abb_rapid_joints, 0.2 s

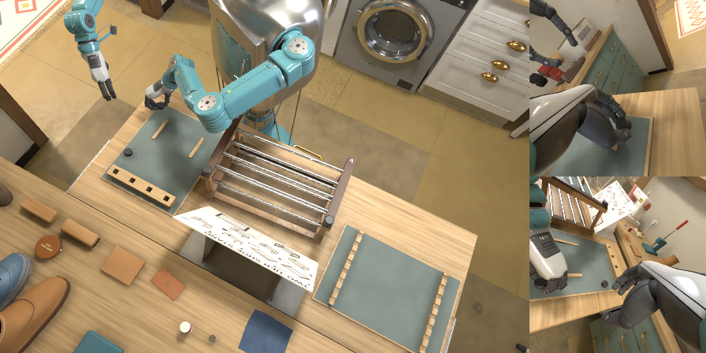R joints 98 41 -96 86 111 -53 -31, 538 -138 193, -1 1 -100, 35 94 0, 45, tips 15 17 124, 24 77 125, 6 77 125. L joints 85 3 -108 104 36 -75 96, 404 -88 56, 0 0 -100, -94 33 0, 22, tips 15 -28 124, 24 -65 125, 7 -65 124. Torso joints 346. Base. Camera 656 805 1271, -29 -32 -90, -80 60 5
T_ROB_R: MoveAbsJ [98.5,41.2,-95.9,86.4,111.1,-53.4,-30.9], vmax, fine, tool0;
T_ROB_R: g_MoveTo 45.3;
T_ROB_R: Set_thumb [14.7,16.9,124.0];
T_ROB_R: Set_index [24.3,77.3,125.2];
T_ROB_R: Set_middle [6.3,77.0,125.1];
T_ROB_L: MoveAbsJ [85.1,2.6,-108.3,103.6,36.3,-75.1,96.0], vmax, fine, tool0;
T_ROB_L: g_MoveTo 21.6;
T_ROB_L: Set_thumb [15.4,-28.2,123.8];
T_ROB_L: Set_index [24.5,-64.9,125.1];
T_ROB_L: Set_middle [6.5,-64.7,124.5];
Set_torso [346.2];
Set_base [0.0,0.0,0.0];

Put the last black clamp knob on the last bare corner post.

T_ROB_R: MoveAbsJ [96.9,33.8,-100.2,82.6,106.7,-45.9,-23.6], vmax, fine, tool0;
T_ROB_R: g_MoveTo 45.5;
T_ROB_R: Set_thumb [14.8,16.5,124.0];
T_ROB_R: Set_index [24.3,77.5,125.2];
T_ROB_R: Set_middle [6.2,77.1,125.0];
T_ROB_L: MoveAbsJ [88.1,10.5,-108.2,111.4,35.5,-73.7,94.5], vmax, fine, tool0;
T_ROB_L: g_MoveTo 7.1;
T_ROB_L: Set_thumb [17.4,-47.2,118.3];
T_ROB_L: Set_index [22.5,-55.0,122.6];
T_ROB_L: Set_middle [5.9,-56.2,122.0];
